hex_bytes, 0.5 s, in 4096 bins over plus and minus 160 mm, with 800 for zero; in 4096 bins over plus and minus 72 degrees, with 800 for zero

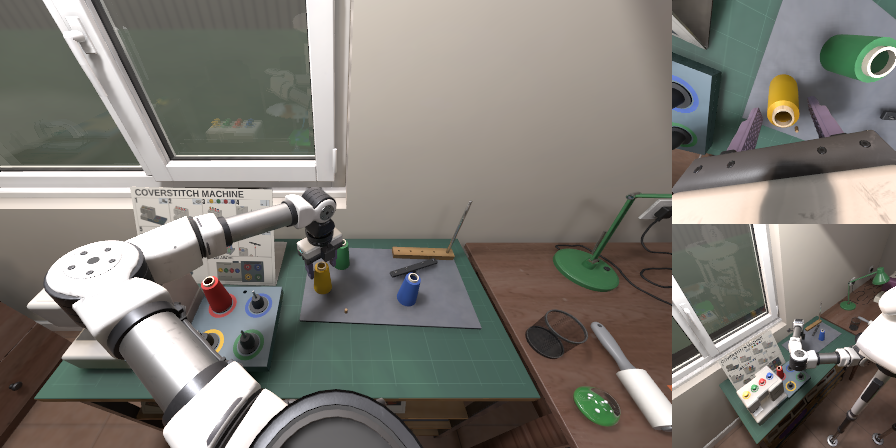R -40 554 430, 0 100 0, 81 0 59, 64. Base. Head 0 42. Camera 660, 0 67 74, 100 0 0

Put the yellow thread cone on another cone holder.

8067FC837800800800799800800800800800
